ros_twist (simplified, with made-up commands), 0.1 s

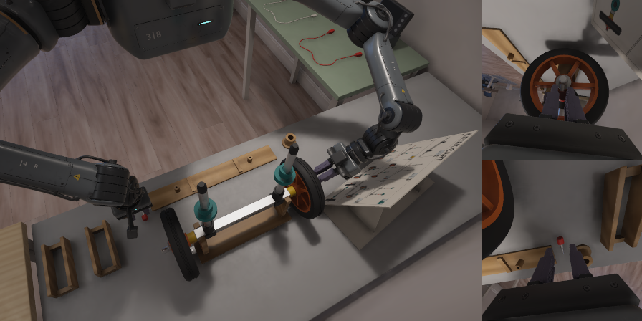R 315 -277 79, -15 -1 -99, -1 -100 1, 31. L 474 233 148, -13 -75 -65, 99 -17 0, 16. Base. Camera 723 -185 885, -46 28 -84, 46 89 4

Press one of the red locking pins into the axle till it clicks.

right_twist: {linear: {x: 0.012, y: 0.000, z: -0.023}, angular: {x: -0.03, y: 0.08, z: 0.01}}
right_gripper: {position: 0.031}
left_twist: {linear: {x: 0.000, y: 0.000, z: 0.000}, angular: {x: 0.00, y: 0.00, z: 0.00}}
left_gripper: {position: 0.000}
cmd_vel: {linear: {x: 0.000, y: 0.000}, angular: {z: 0.00}}
